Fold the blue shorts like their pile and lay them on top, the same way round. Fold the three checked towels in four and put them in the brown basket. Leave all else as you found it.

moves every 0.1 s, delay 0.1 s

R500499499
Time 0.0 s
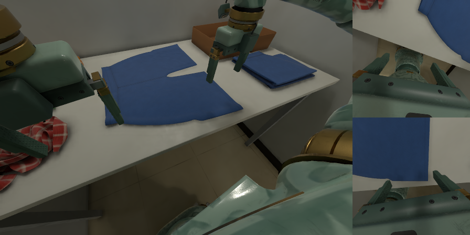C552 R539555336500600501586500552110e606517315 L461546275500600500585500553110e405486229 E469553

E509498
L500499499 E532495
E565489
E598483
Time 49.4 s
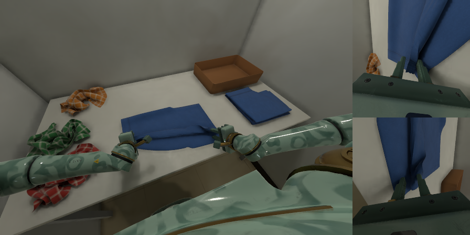C551 R548631330469568566471427562030e625553290 L447631319479568570519573434031e394570258 E480552

R508497485496502498500 L508497479496498499500
R507496487495502498500 L506497482495497499500e502502500
R505496492494503499500 L502496486494496498500
R505495497493504501500 L498494491493495497500
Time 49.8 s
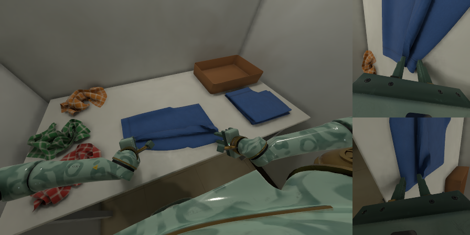C551 R551630323473573563471432567030e627550288 L450630311478573565523569431031e394573256 E480552

R507494501491505502500 L495492493491493496500
R511493504490505503500 L493490493490492495500
R515491506490505503500 L491488493489491495500
R519491508490505503500 L489487494490491496500
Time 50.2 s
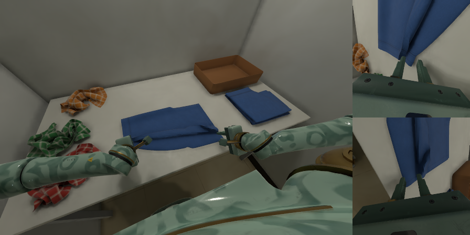C551 R555628323475580555478440577030e629545285 L449627307477581553534558426031e393571256 E480552

R521491510491505503500 L488485494491492496500
R522490512492504503500 L488485494491493496500
R521490511492503503500e506485483 L488485495492494496500
R521491512493504503500 L488485496493494497500
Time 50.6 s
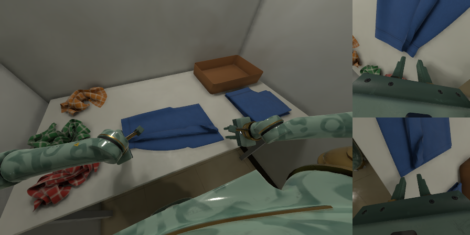C551 R563624328475585545486450586030e632536279 L444621305478589539546545423031e389565256 E480552

R520492511494504502500 L489486497494494497500
R517493509495503501500 L490489498495495497500
R509495505497501501500 L495494499
hold
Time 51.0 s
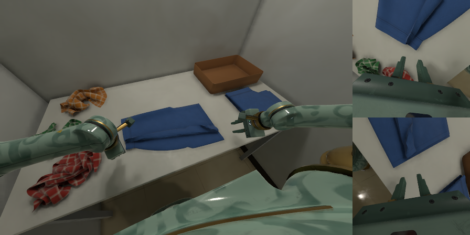C551 R571620332474589539492458590030e633531274 L439615303480594529555535424031e386559255 E480552

hold
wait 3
R500500499
hold
R500500499
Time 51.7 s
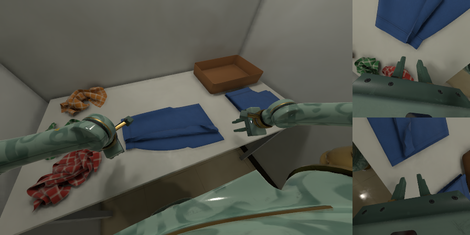C551 R572620333474589538492459591030e633531274 L439615303480594528555535424031e386558255 E480552

hold
hold
R497499504499504500504 L500500503499497499504
R494499507497508500509 L500500507498494499508
R492499509496510500500 L500500510498493498500
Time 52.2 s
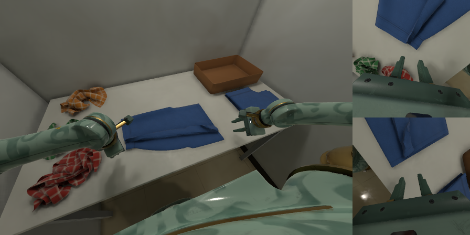C551 R571619334475589538495460591039e633532274 L439615304480594527558533425039e386558255 E480552

R492498509496511500505 L501499511499493498505
R491497509496512499500 L501499510499492498500
R490498509496512499506 L501500510498491497506
R489499510495513500500 L502501511498491497500
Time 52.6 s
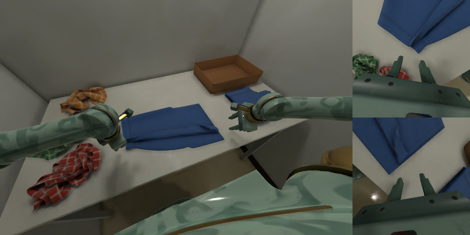C551 R567619337482592536511466593050e631536280 L439615309480595522567530432050e388557259 E480552

R488499510495513500506 L503501512498491497507
R487499510495514500500 L504501512498490497500
R485499510494515499507 L503501513498489497507
R483499510494517499500 L504501513498489497500
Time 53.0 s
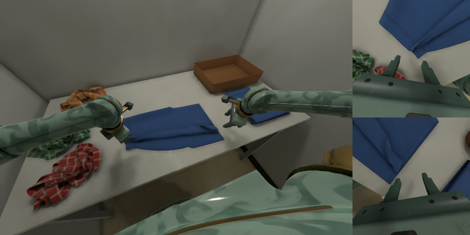C551 R562619342489594532530473592063e628542288 L440615314481597516577524441064e392557262 E480552

R483499509494517500508 L505501513498489496507
R482499509494517500500 L507501514498488496500
R481499509494517499507 L507502513498487496508
R480500508493518499500 L507503513498487496500
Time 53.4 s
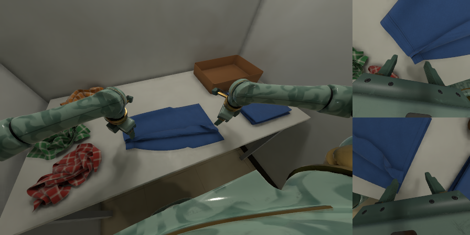C551 R554618346496597525552481583078e620549298 L442616320484598510588518455079e396557267 E480552

R480500507493518500508e476507524 L508503512498488496507
R480499507494518500500 L509502512498488497500
R480499506494517500504 L509503511498488497504
R480501505494517500500 L509504510498488496500
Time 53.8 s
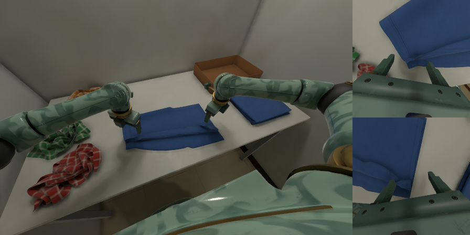C551 R546618349502599515572488568090e610554308 L446618325488599504595512472090e402557271 E480552

R480502505495516500500 L509505509499488496500
R481506504496515501500 L509508509500488497500
R481510503497514502500 L510512509500488497500
R481516502497514502500 L510516508500488497500
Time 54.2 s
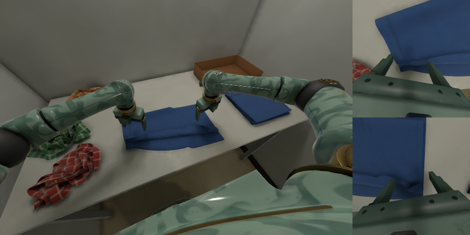C551 R537621351504600507586493550090e601556315 L449621330493600500599507490090e407558274 E480552

R481519502497513502500 L509518507500489497500
R482520501498512502500 L508519507500490497500
R484520500498511502500 L508519507501490498500
R484519500498510502500 L509519506501491498500
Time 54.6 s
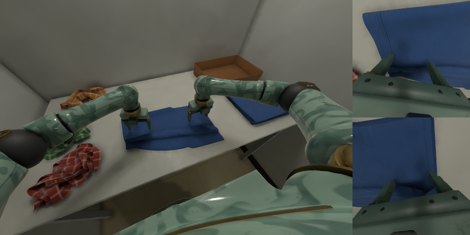C551 R529629352502600502594497533090e593561318 L453629333497600499600503506090e413562275 E480552

R485517501499509502500 L508517505500492498500
R490511500500506501500 L504510503500495499500
L502503500501498499500
hold
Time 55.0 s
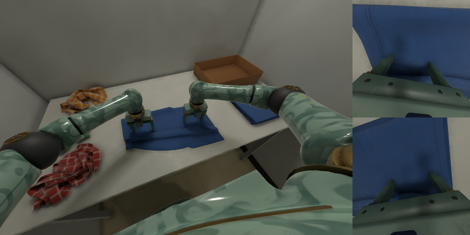C551 R524635352500600500597500522090e587565319 L456635335499600499599501516090e418566276 E480552

hold
hold
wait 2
R501499500
hold
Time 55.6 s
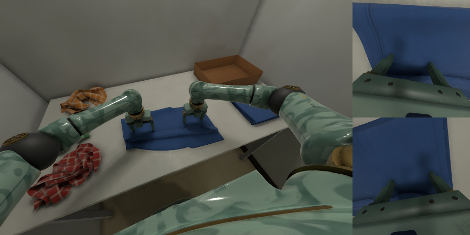C551 R524635352500600501597500522090e587565319 L456635335500600500599500516090e417566276 E480552

hold
hold
R502500495 L502499497
R503500491 L503499493
R504499489 L504499491
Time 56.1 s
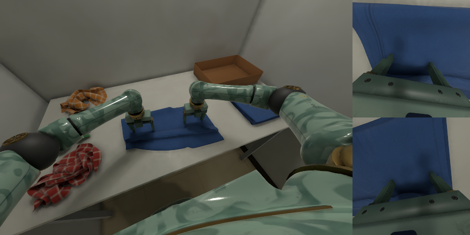C551 R525635352500600501597500522090e588565319 L456635334500600500599500516090e417566275 E480552

R505499488499500500500 L504500491
R506500488 L504500491
R505500487 L505499490
R505499486 L505499489
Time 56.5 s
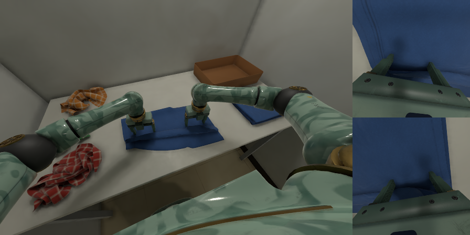C551 R527635347500600500597500522090e591564318 L458635331500600500599500516090e415567274 E480552

R506499486 L505500489
R507500486 L506500488
R507500485 L507499487
R507499484 L507499486
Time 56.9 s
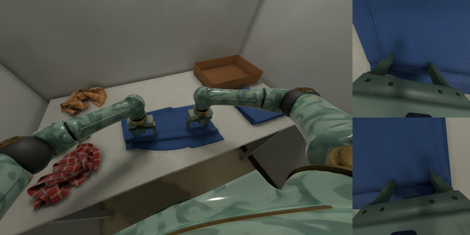C551 R529635341500600500597500522090e595564316 L460635326500600500599500516090e413567273 E480552

R508499483 L507499485
R509500482 L507499485
R509500482 L507499484
R508499482 L508499484
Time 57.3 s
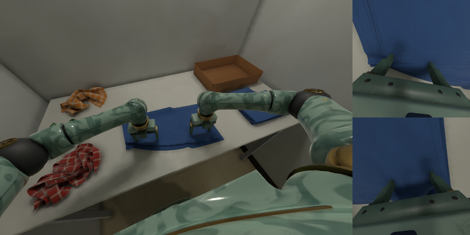C551 R533635334500600500597500522090e600563313 L463635320500600500599500516090e411567272 E480552

R509499482 L508499483
R510500481 L508499482
R510499481 L509499482
R511498480 L509498481
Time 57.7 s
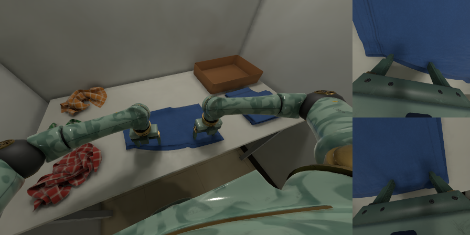C551 R537635327500600500597500522090e605562310 L467635313500600500599500516090e409568271 E480552

R511498480 L509498480
R511498481 L509498481
R510497484 L508497483
R507497488499500501500 L506497486
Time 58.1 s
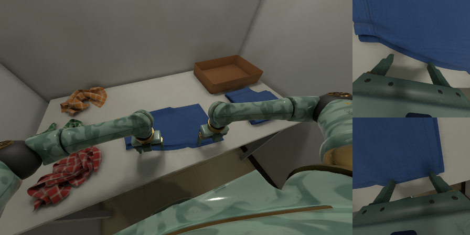C551 R541634319500600500597500522090e610560306 L471634305500600500599500516090e409568271 E480552

R506496492 L504496489
R506495495500500500500 L503494492
R507493498 L502492493
R507491500 L501490493e498497501
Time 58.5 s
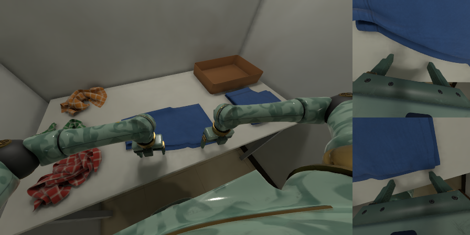C551 R545633315499600500597501522090e613558304 L473632301500600500599500516090e408567271 E480552

R508490501 L500487494e498495501
R509490502 L500486496
R509489503 L499486496
R509489503 L499486496
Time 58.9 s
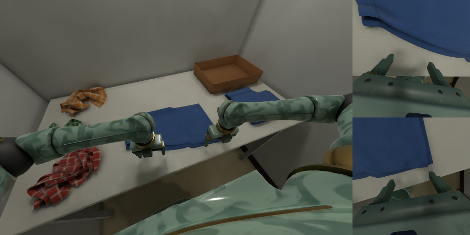C551 R548629315500600500597500522090e617555301 L473627298500600500599500516090e407564271 E480552

R508490503 L499486498500500501500
R505494502
L500497499
hold
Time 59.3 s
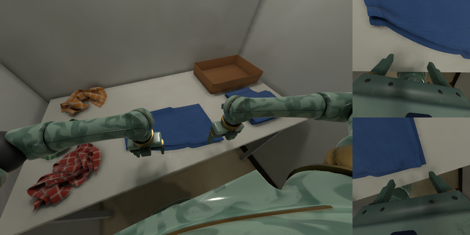C551 R551625317500600500597501522090e619552299 L473622298499600500599500516090e406560272 E480552

hold
hold
hold
R498497500 L495498503500504500500
R495495500501499500497 L490496507500509500497
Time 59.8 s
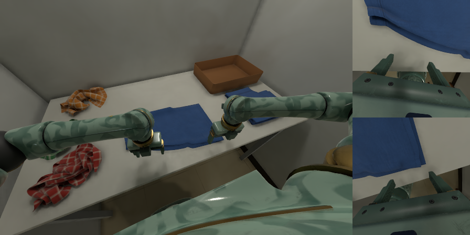C551 R551625317500600500597500522090e619552299 L473622297499600500599501515090e406560272 E480552

R493495500502499501500 L487495509501511500500
R492495500502500501500 L488495509501511501500
R492495500502500500500 L488495508501511501500
R492495500502499500496 L488495508500511501496
